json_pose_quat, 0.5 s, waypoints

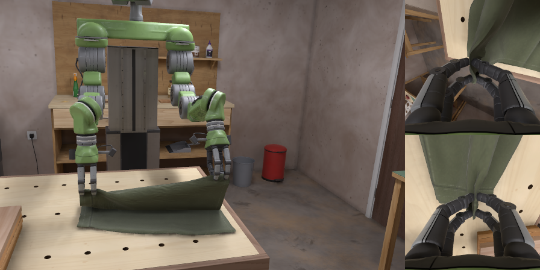R 653 -228 995, 11 -1 -99, 99 -2 11, 1, tips 18 -3 147, 18 14 147, -18 11 147, -18 -6 146. L 752 181 1052, 45 -1 -90, -89 2 -45, 1, tips 18 5 145, 18 -12 146, -18 -5 146, -18 11 144. Base. Camera 1783 -211 1478, -92 29 -25, 29 96 5
{"right": {"position": [0.653, -0.228, 0.995], "rotation": [0.041, 0.714, 0.698, 0.038], "gripper": 0.001, "thumb": [0.018, -0.003, 0.147], "index": [0.018, 0.014, 0.147], "middle": [-0.018, 0.011, 0.147], "ring": [-0.018, -0.006, 0.146]}, "left": {"position": [0.752, 0.181, 1.052], "rotation": [0.160, -0.682, 0.695, -0.164], "gripper": 0.001, "thumb": [0.018, 0.005, 0.145], "index": [0.018, -0.012, 0.146], "middle": [-0.018, -0.005, 0.146], "ring": [-0.018, 0.011, 0.144]}, "base": [0.000, 0.000, 0.000]}

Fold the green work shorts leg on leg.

{"right": {"position": [0.669, -0.228, 0.961], "rotation": [0.044, 0.714, 0.698, 0.039], "gripper": 0.000, "thumb": [0.018, 0.032, 0.121], "index": [0.018, -0.034, 0.110], "middle": [-0.018, -0.037, 0.109], "ring": [-0.018, 0.038, 0.109]}, "left": {"position": [0.784, 0.182, 0.987], "rotation": [0.169, -0.678, 0.694, -0.175], "gripper": 0.000, "thumb": [0.018, -0.025, 0.123], "index": [0.018, 0.033, 0.112], "middle": [-0.018, 0.038, 0.109], "ring": [-0.018, -0.031, 0.114]}, "base": [0.000, 0.001, 0.000]}
